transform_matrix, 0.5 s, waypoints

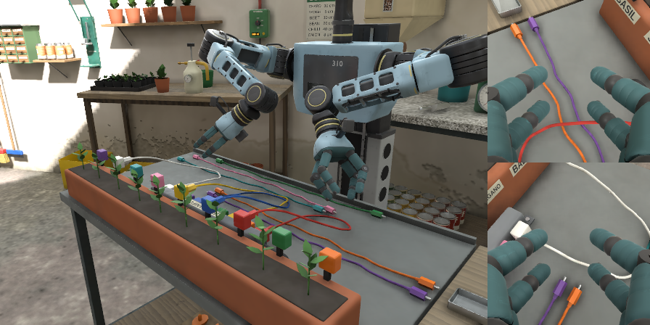R 499 -148 149, 37 -66 -65, -87 -50 1, 36, tips 19 -26 131, 19 26 131, -19 27 131, -19 -26 131. L 488 297 141, 43 58 -69, 86 -50 12, 36, tips 19 26 131, 19 -26 131, -19 -26 131, -19 26 131. Base. Camera 1146 689 478, -65 -68 -34, -72 70 -3
right matrix: 0.327 -0.868 0.373 0.499 -0.561 -0.496 -0.663 -0.148 0.760 0.008 -0.649 0.149; gripper: 0.036; thumb: 0.019 -0.026 0.131; index: 0.019 0.026 0.131; middle: -0.019 0.027 0.131; ring: -0.019 -0.026 0.131
left matrix: 0.283 0.855 0.434 0.488 0.644 -0.505 0.575 0.297 0.711 0.116 -0.694 0.141; gripper: 0.036; thumb: 0.019 0.026 0.131; index: 0.019 -0.026 0.131; middle: -0.019 -0.026 0.131; ring: -0.019 0.026 0.131
base: 0.000 0.000 0.000

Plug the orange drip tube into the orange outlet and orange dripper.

right matrix: 0.142 -0.977 0.162 0.469 -0.628 -0.215 -0.748 -0.103 0.765 0.004 -0.644 0.129
left matrix: 0.115 0.976 0.187 0.480 0.666 -0.215 0.714 0.449 0.737 0.042 -0.675 0.127; gripper: 0.037; thumb: 0.019 0.027 0.132; index: 0.019 -0.027 0.131; middle: -0.019 -0.027 0.131; ring: -0.019 0.027 0.131
